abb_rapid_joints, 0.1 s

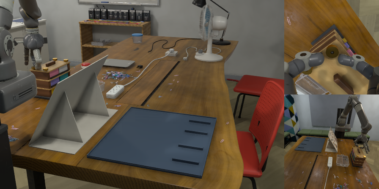R joints -15 35 10 100 -22 53 -32, 573 220 156, 0 0 -100, 69 73 0, 25, tips 0 -26 156, 30 112 167, 0 22 158, -30 113 166. Torso joints 751. Base. Camera -765 -788 609, 89 30 -35, 32 -95 0
MoveAbsJ [-15.5,35.2,10.0,100.2,-21.8,53.1,-31.6], vmax, fine, tool0;
g_MoveTo 25.1;
Set_thumb [0.0,-26.4,156.4];
Set_index [30.3,112.4,166.9];
Set_middle [0.0,22.0,158.3];
Set_ring [-30.3,113.3,165.9];
Set_torso [751.3];
Set_base [0.0,0.0,0.0];

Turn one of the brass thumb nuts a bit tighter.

MoveAbsJ [-15.7,35.2,9.9,100.2,-21.9,53.0,-31.3], vmax, fine, tool0;
g_MoveTo 47.0;
Set_thumb [0.0,-35.0,158.2];
Set_index [30.3,124.4,157.9];
Set_middle [0.0,34.0,160.3];
Set_ring [-30.3,124.3,156.8];
Set_base [-0.1,0.0,0.1];
